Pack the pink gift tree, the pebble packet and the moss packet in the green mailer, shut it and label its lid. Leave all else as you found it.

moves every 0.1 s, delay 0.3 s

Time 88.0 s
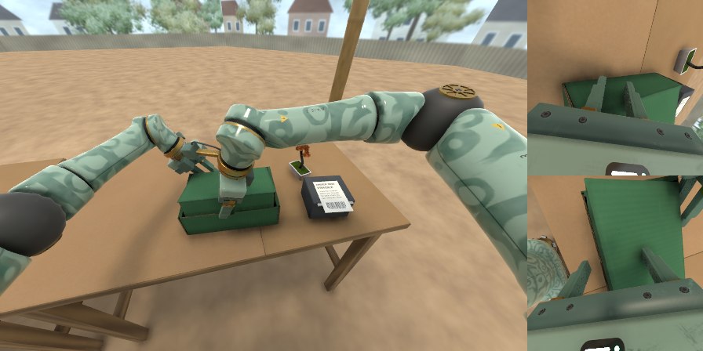C542 R472582321467593515488480597084e562525310 L453597359554583514583445506030e413549280 E488542

R500506496494500499500
R500507496494500499500
R500507497495500499500
R500506497496500499500
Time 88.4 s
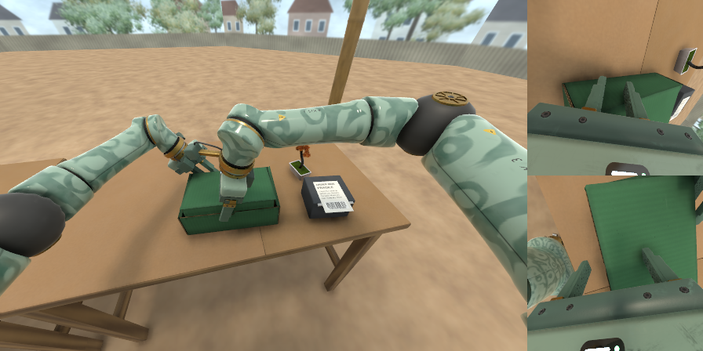C542 R472585320468595505487490599084e562528310 L453597359554583514583445506030e413549280 E488542

R500506497497500499500
R501506498497500500500
R501507498
R501506498
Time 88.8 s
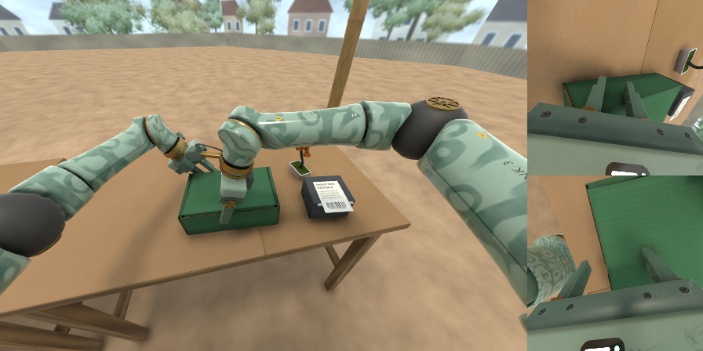C542 R472587319469595502487494599084e561529310 L453597359554583514583445506030e413549280 E488542

R500507498499500499500
R500508498
R500500500500500500500
R500499499499500500500
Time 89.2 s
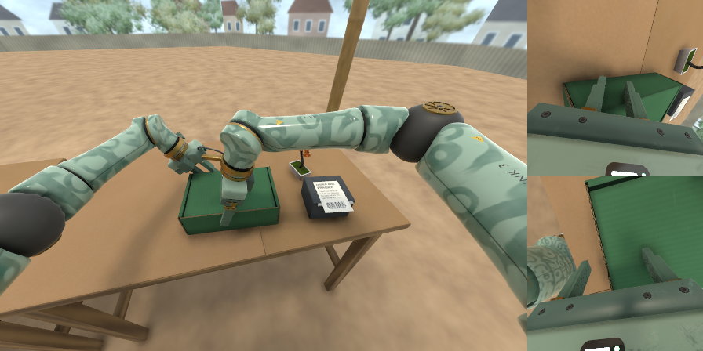C542 R472588319468595501487495599084e561531311 L453597359554583514583445506030e413549280 E488542

hold
hold
hold
hold
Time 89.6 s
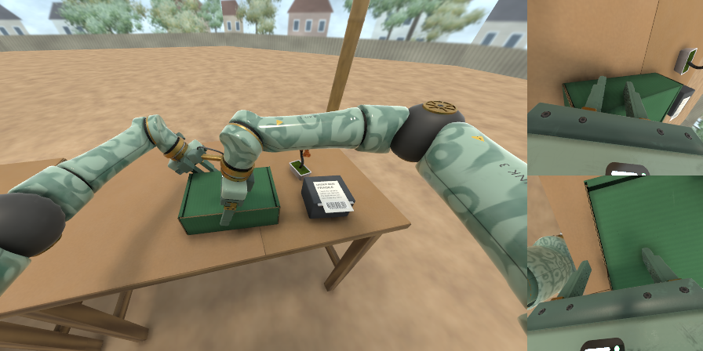C542 R472588319468595501487495599084e561530310 L453597359554583514583445506030e413549280 E488542

R502495501498503501500 L498492501502501501500
R504488505497507503500 L497484503504503502500
R508482512496513507500 L494473501507506503500
R513478519496517510500 L490466496508507505500
R518478525495520512500 L486463486509508505500
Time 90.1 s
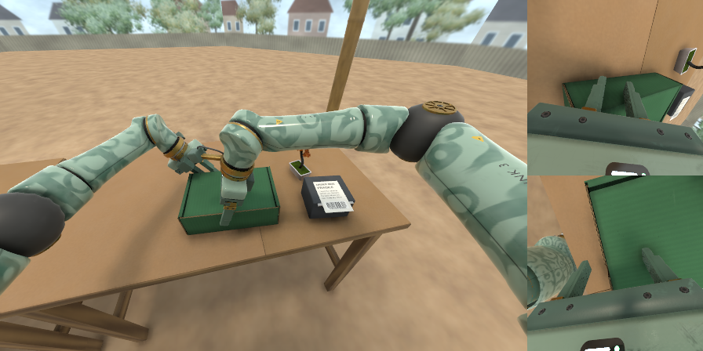C542 R472587319467595500490497599084e563530310 L453595359553583515584446504030e412547280 E488542

R522479530494522513500 L484464475508508505500
R524481533494522513500 L483470464506508505500
R524481532494521513500 L484475457504507505500
R520483526495518512500 L486482456503506504500
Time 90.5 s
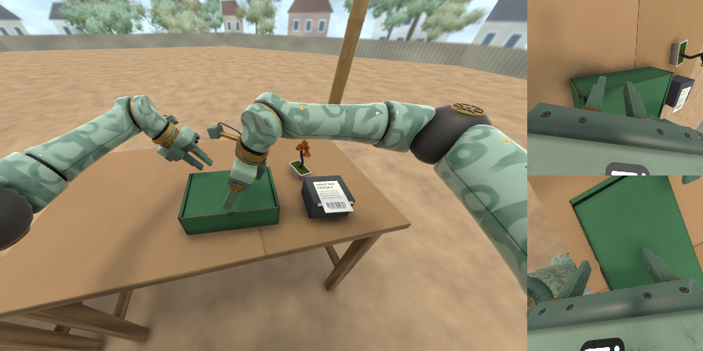C542 R478578328454589503515504599084e576533309 L448582356549585519587452489030e400541275 E488542

R515485520496514510500 L488486459502505503500
R509490513498509506500 L491490467501504503500
R505495506499504503500 L494493477500503502500
R502498502 L497496488
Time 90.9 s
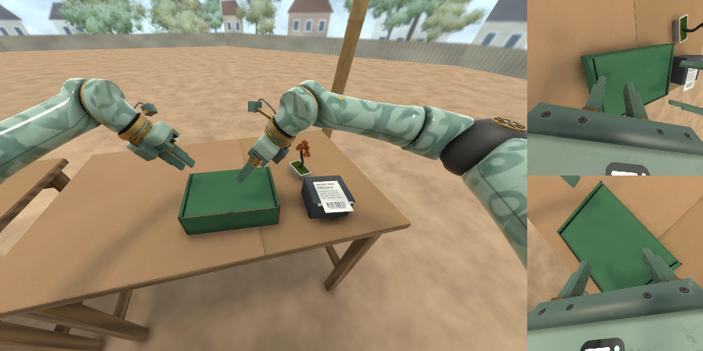C542 R488570341440579512542518589084e587536305 L442571338545587521589459477030e385537263 E488542

hold
hold
L501500499500500500500
hold
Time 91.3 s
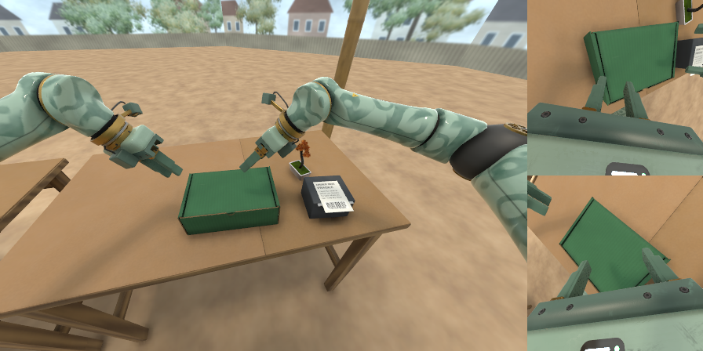C542 R490569343438577513545521587084e588536305 L440570332544588520589461475030e381536259 E488542

hold
hold
B498503493
B496509481
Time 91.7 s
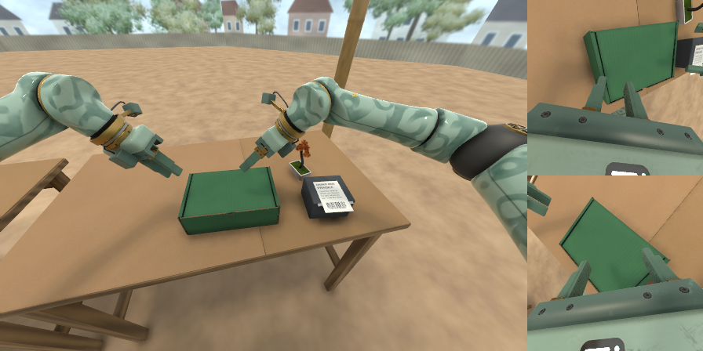C542 R489569343438578513544520587084e588536305 L440570332544588520589461475030e381537259 E488542

B493515467
B490521455
B488526444
B487531435
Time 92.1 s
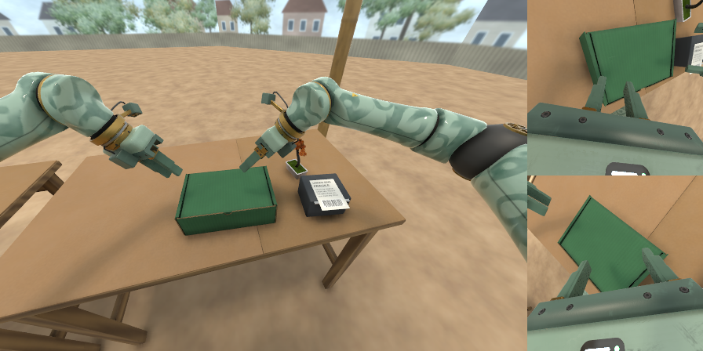C542 R489569343438578513544520587084e587536307 L440570332544588520589461475030e381537258 E488542

B485534427
B485536424
B485536423
B484537422
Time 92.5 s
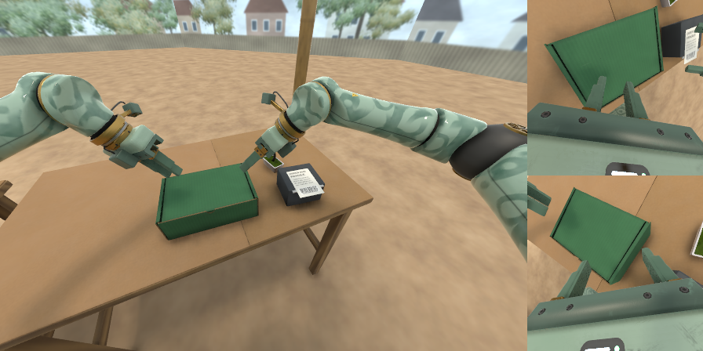C542 R489569343438578513544520587084e588536305 L440570332544588520589461475030e381537259 E488542

B485535426
B486532432
B488527441
B489523450
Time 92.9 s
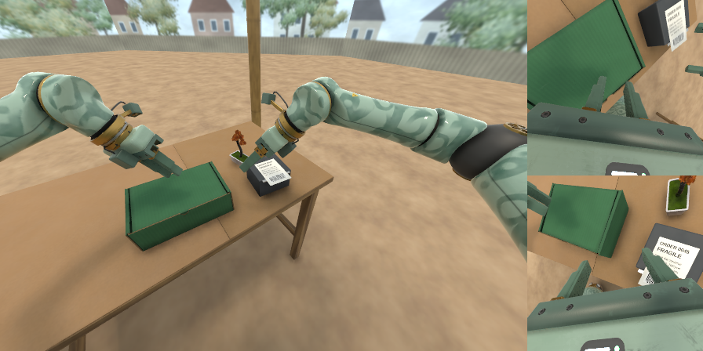C542 R489569343438577513544520587084e588536305 L440570332544588520589461475030e381537260 E488542

B492517463
B495511476
hold
hold
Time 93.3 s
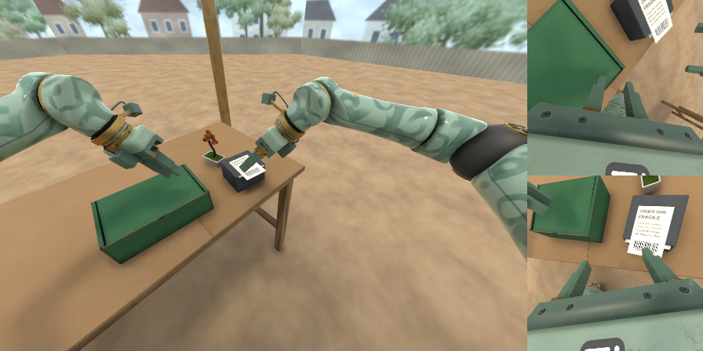C542 R489569343438577513544520587084e588536305 L440570332544588520589461475030e381537260 E488542

hold
hold
R500500500498503502500
R500501501496506505500
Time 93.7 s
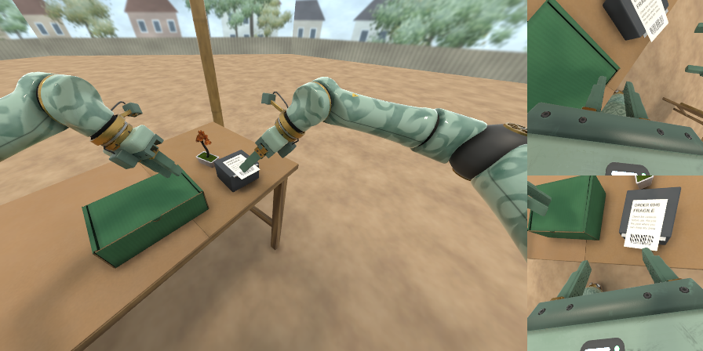C542 R489569343438578513544520587084e588536305 L440570332544588520589461475030e381537259 E488542

R500502501494510509500
R500502501491513513500
R501502502488514516500
R502504503485515517500
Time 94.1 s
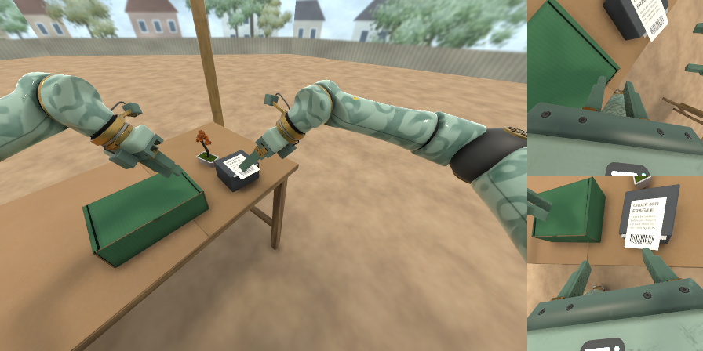C542 R489570344433572515551531580084e590539304 L440570332544588520589461475030e381537259 E488542

R502506503484514518500
R503507504484514518494
R506509505484514518500
R508510506484514518487
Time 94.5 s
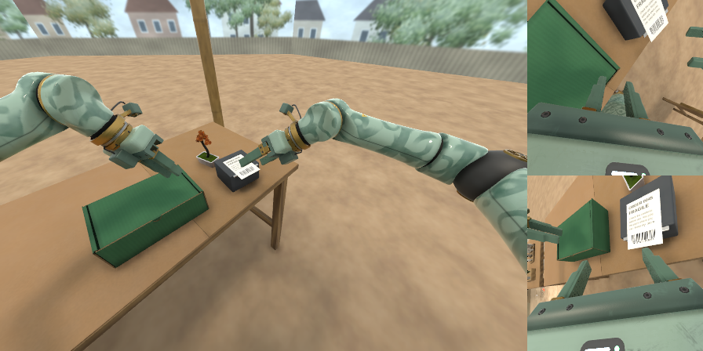C542 R490572345421560516555556562084e595549300 L440570332544588520589461475030e381537259 E488542

R510513507484514518500
R512515508484514518488
R514517508484514519500
R515518509484513519489
